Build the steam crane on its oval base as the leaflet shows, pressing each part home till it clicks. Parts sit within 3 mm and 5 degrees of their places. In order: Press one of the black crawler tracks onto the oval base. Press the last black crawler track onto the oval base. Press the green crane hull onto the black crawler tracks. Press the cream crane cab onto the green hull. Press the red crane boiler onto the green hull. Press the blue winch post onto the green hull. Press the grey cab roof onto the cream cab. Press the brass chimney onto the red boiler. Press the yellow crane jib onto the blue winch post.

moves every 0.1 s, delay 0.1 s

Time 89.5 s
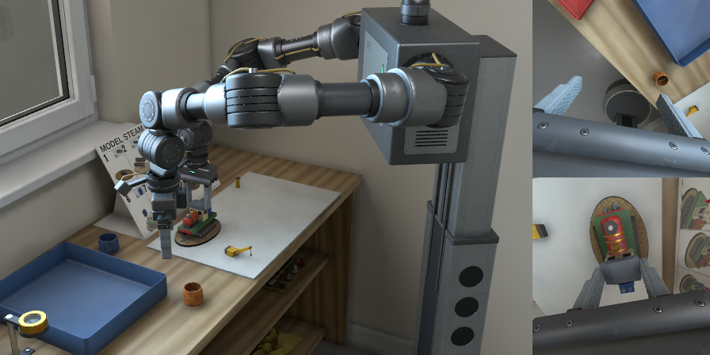C525 R452733711500600500410500543052e489636751 L449690583500600500490500600110e497599552

hold
R500505500
R500508500
R500510500
R500512500
R500511500500500499500
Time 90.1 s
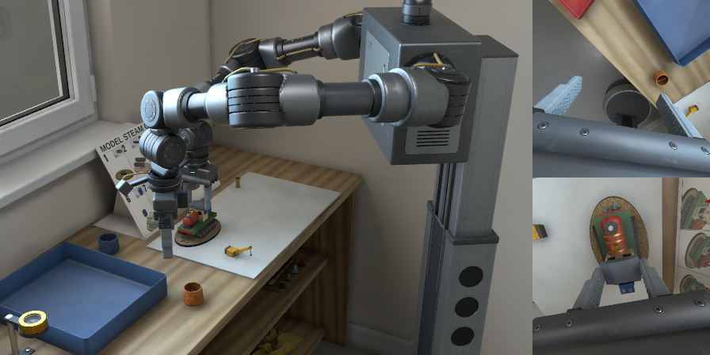C525 R452733711500600500410500543052e489637750 L450689583500600500490500600110e497599552

hold
R500507501
R500504501
R500501501
R500498500
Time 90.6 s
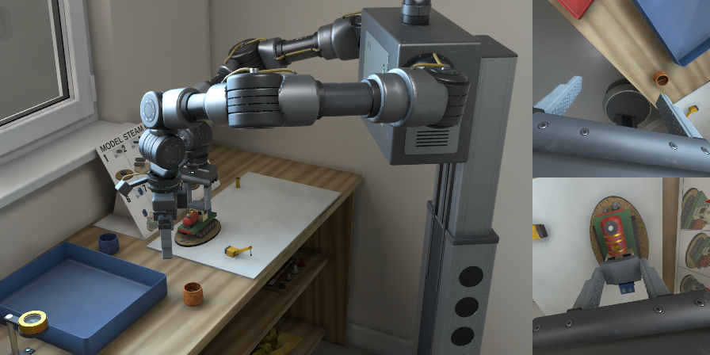C525 R452733711500600500410500543052e489637750 L449690583500600500490500600110e497599552

hold
R500498500
hold
hold
R500499500
R500500500500500500513
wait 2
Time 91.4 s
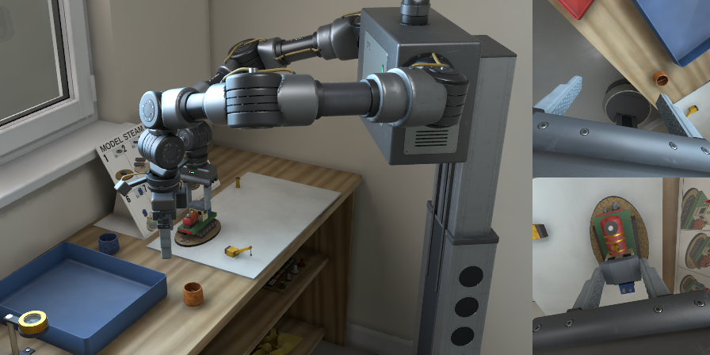C525 R452733711500600500410500543052e489636750 L449690583500600500490500600110e497599551

hold
hold
hold
R502489505
R505479512500500500476
R509477528
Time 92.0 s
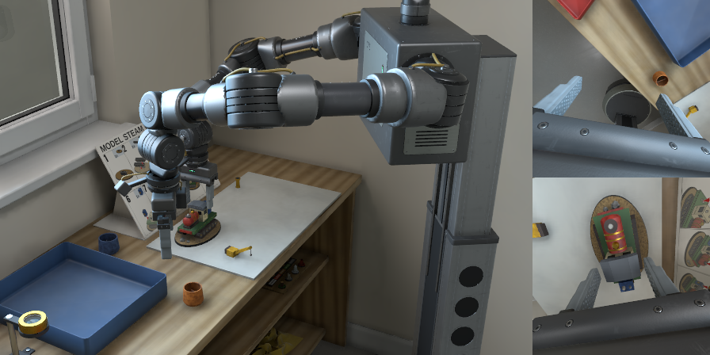C525 R452731712500600500410500543065e489636751 L449690583500600500490500600110e497599552

R515486543e517486539
R518495554e523489544
R519501556e527493543
R520505555e529497540
R519506554e530497537
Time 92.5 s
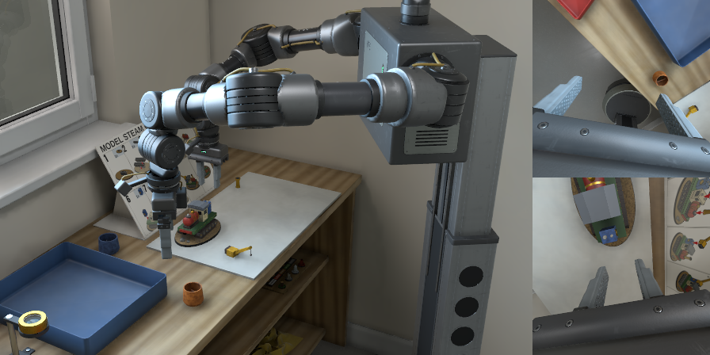C525 R459726731500600500410500543041e497630769 L449690584500600500490500600110e497599552

R518508553e529496533
R519510554e529496530
R519511554
R519513554
R518515553
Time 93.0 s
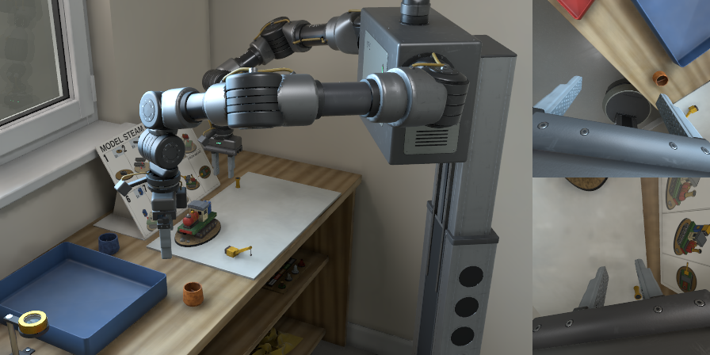C525 R468730758501600500410501543041e511628785 L449690583500600500490500600110e497599551

R517516551
R516518548
R514519542
R510519528
R506516515
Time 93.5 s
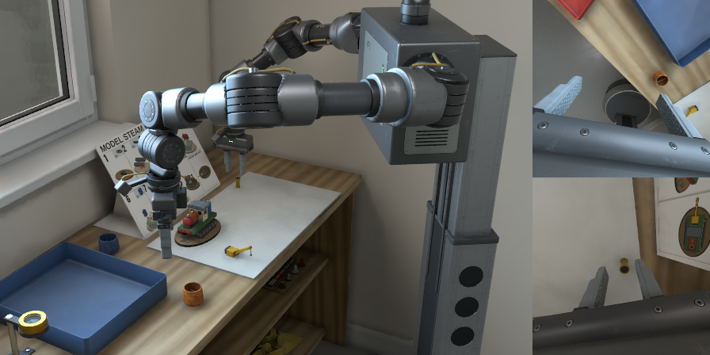C525 R477740784501600500410501543041e522630792 L449690583500600500490500600110e497599551

R502509504
hold
R500500500
hold
hold
R500509500
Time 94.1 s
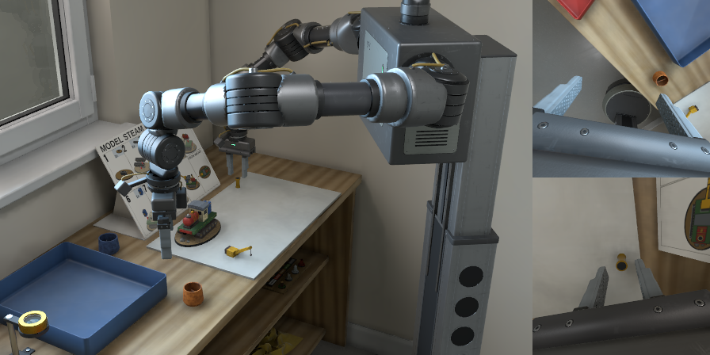C525 R477743786500600500410500543041e522632792 L449690583500600500490500600110e497599551

R500517500
R500522499
R499520500
R500515500
R500509500
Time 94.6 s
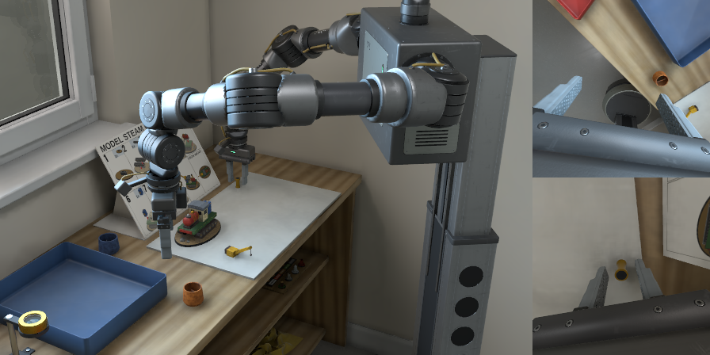C525 R477750786501600500410501543041e521637789 L449690583500600500490500600110e497599552

hold
hold
hold
R500500500500501501460
hold
